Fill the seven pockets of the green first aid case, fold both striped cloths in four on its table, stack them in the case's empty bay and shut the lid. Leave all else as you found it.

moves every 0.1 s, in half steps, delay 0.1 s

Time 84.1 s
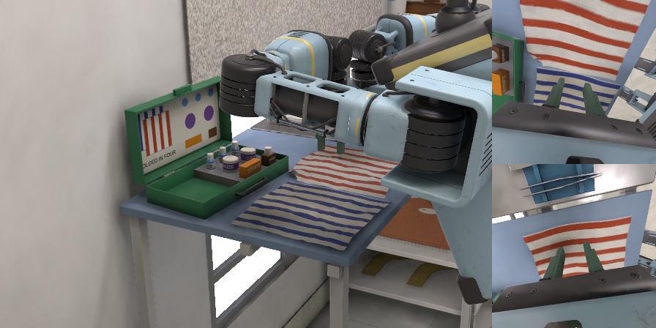C521 R566653673499600499587500450036e634595708 L540647628500600499585500447036e495588564

R518544509 L501570502e500530504
R509538505 L500556500
R503526501500500500500 L500538500
R500512500 L500516500
L499506498
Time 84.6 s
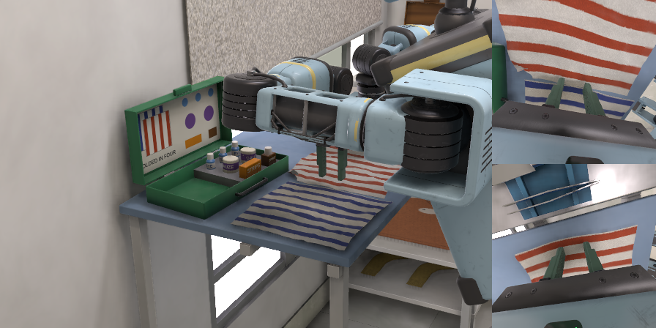C521 R569662675500600500585500447036e638599708 L540662629500600500585500447036e496596566

hold
hold
hold
R499508503 L499506503500498500500
R498520505 L500518504
R498522505 L500522504500498500500
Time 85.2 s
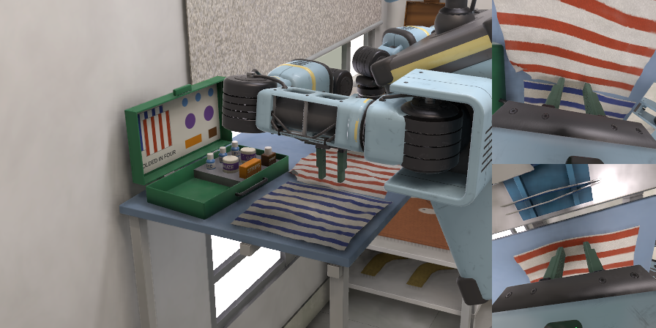C521 R569663675500600500585500447036e638599708 L540663629500600500585500448036e496597566

R499514503501498502500 L499514503
R500506500 L501506502
R500506500500500500500 L502506499
R500506500499500498490 L500506500500500500491
R502506499 L500502500
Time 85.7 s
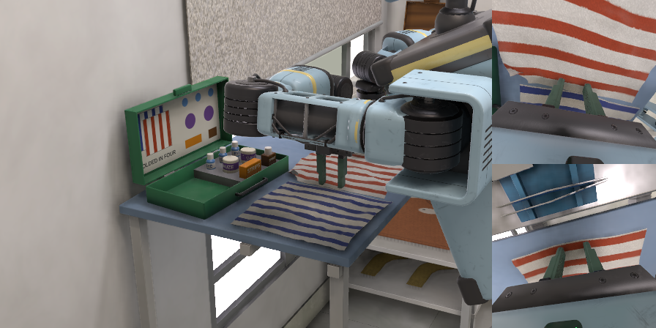C521 R568666676500600500585500448036e638600708 L540666629500600500585500448036e497599567

R504506498500500500490 L502502499500500500490
L504504498500500500490
R505506497 L504504498500500500490
R504506498500500500490 L501506497500500500492
R504504498500500500490 L501506497500500500493
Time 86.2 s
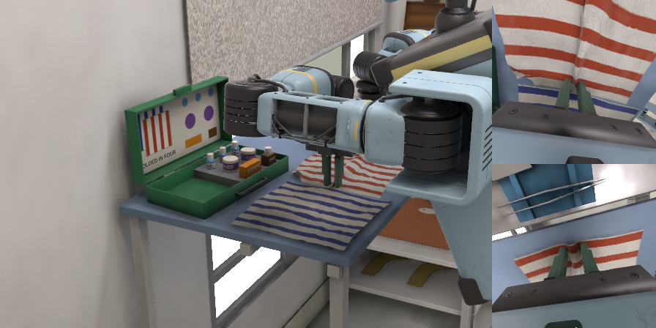C521 R569666676500600500585501448023e639600708 L541666629500600500586500448009e497599567

R504506498500500500492 L501506497
R504506498499500498492 L502506499498500501495
hold
R500506500500500500495
hold
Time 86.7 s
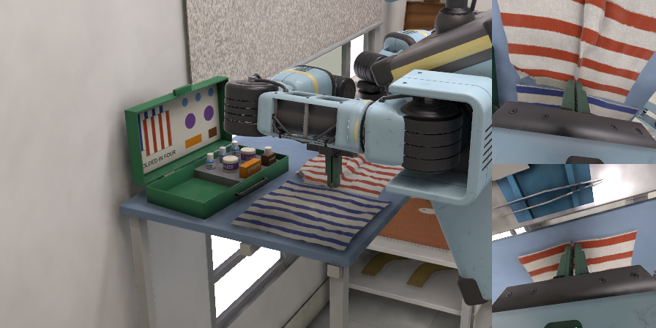C521 R569666675500600500585500448002e639600708 L541666629499600500586501448002e497599567

hold
R504486498499502498500 L501486497499502498500
R506464495 L503466496
R506438495500504500500 L505438497502504499500
R512420492500506500500 L508422494500506500500
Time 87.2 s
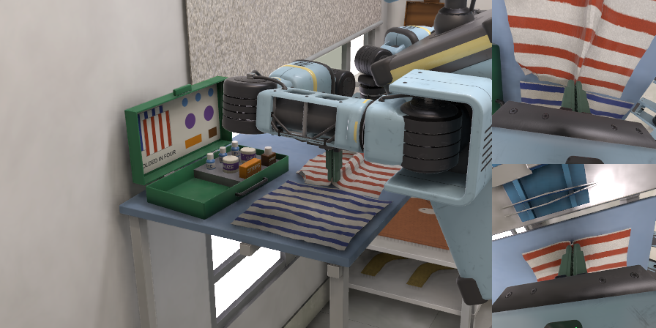C521 R570660675500600500585500447002e640599707 L541661628500600500585500447002e496598566

R518414487500506500500 L511414490500506500500e503446496
R526418481499506498500 L516416488500506500500
R536426474497506499500 L525420482500506500500
R541438470497506499500 L531432477499508498500
R532464478500504500500 L520464486
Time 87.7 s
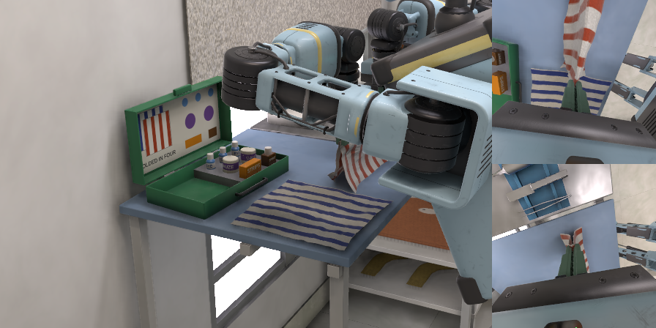C521 R578638670500600500581500442002e645592707 L546639625500600500582500442002e497585565

R515496491500504500500 L501500502500504500500
R489530510e498504501 L480534518
R469554523e481512502 L466554527
R460562532e478514504 L461562529
R460562532500500500500e473520504 L460560532
